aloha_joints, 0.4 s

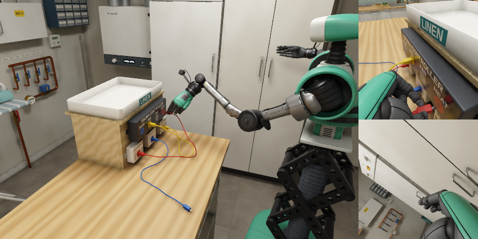R joints -38 29 83 132 -85 46 -110, 311 -506 1282, 85 53 -2, 53 -85 -2, 96, tips 15 -12 123, 21 106 124, 4 106 125, -13 107 122, -28 104 102. L joints 53 1 -19 66 -32 -97 114, 675 239 1037, 57 6 -82, 11 -99 0, 1, tips 16 -34 124, 17 -56 125, 7 -45 63, -10 -43 56, -22 -42 51. Torso joints 328. Base. Camera 35 1210 1540, 47 -78 -43, -85 -52 1
[0.921, 0.012, -0.337, 1.153, -0.551, -1.689, 1.982, 0.01, 0.016, -0.034, 0.124, 0.017, -0.056, 0.125, 0.007, -0.045, 0.063, -0.010, -0.043, 0.056, -0.022, -0.042, 0.051, -0.657, 0.513, 1.448, 2.304, -1.491, 0.810, -1.927, 1.00, 0.015, -0.012, 0.123, 0.021, 0.106, 0.124, 0.004, 0.106, 0.125, -0.013, 0.107, 0.122, -0.028, 0.104, 0.102, 0.328, 0.000, 0.000, 0.000]

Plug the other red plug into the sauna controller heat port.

[0.981, -0.028, -0.334, 1.044, -0.593, -1.723, 2.065, 0.01, 0.020, -0.060, 0.113, 0.021, -0.030, 0.113, 0.007, -0.045, 0.063, -0.010, -0.043, 0.056, -0.022, -0.041, 0.051, -0.657, 0.513, 1.448, 2.304, -1.491, 0.810, -1.927, 1.00, 0.015, -0.012, 0.123, 0.021, 0.106, 0.124, 0.004, 0.106, 0.125, -0.013, 0.107, 0.122, -0.028, 0.104, 0.102, 0.328, 0.000, 0.000, 0.000]
